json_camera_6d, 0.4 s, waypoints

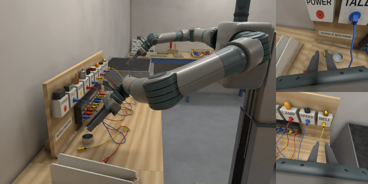R -75 -218 1689, -71 64 28, 9 -32 94, 24. L -215 156 989, -68 73 2, -30 -31 90, 24. Base. Camera 583, 1 -95 -31
{"right": {"position": [-0.075, -0.218, 1.689], "rotation": [-0.697, -0.696, -0.169, 0.087, -0.316, 0.945], "gripper": 0.024}, "left": {"position": [-0.215, 0.156, 0.989], "rotation": [-0.666, -0.610, -0.430, -0.303, -0.306, 0.902], "gripper": 0.024}, "base": [0.000, 0.000, 0.000]}

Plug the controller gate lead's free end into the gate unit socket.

{"right": {"position": [-0.074, -0.218, 1.689], "rotation": [-0.697, -0.697, -0.170, 0.087, -0.317, 0.945], "gripper": 0.024}, "left": {"position": [-0.252, 0.255, 1.022], "rotation": [-0.654, -0.604, -0.456, -0.341, -0.303, 0.890], "gripper": 0.024}, "base": [0.000, 0.000, 0.000]}
